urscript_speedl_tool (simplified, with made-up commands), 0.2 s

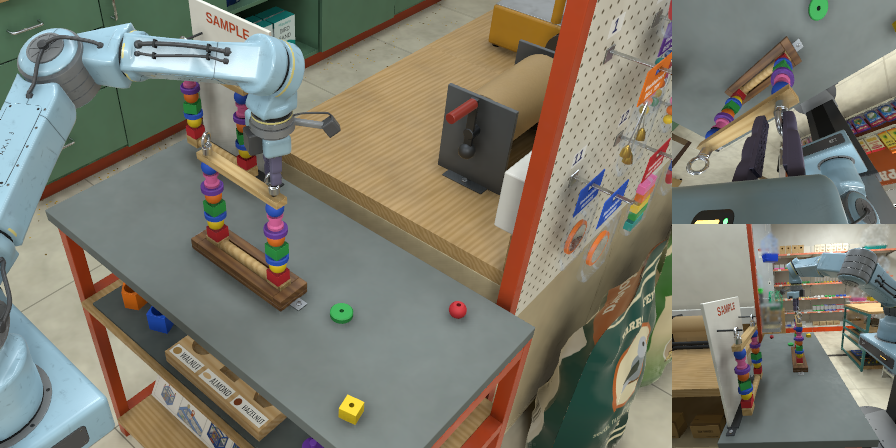R -87 695 932, 0 100 0, 40 0 -92, 18. Camera 963, 1 65 76, 100 -2 0

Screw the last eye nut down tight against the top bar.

speedl(in_tool([-0.001, 0.002, -0.002, 0.00, 0.00, -0.04]), a=5)
rq_move(177)
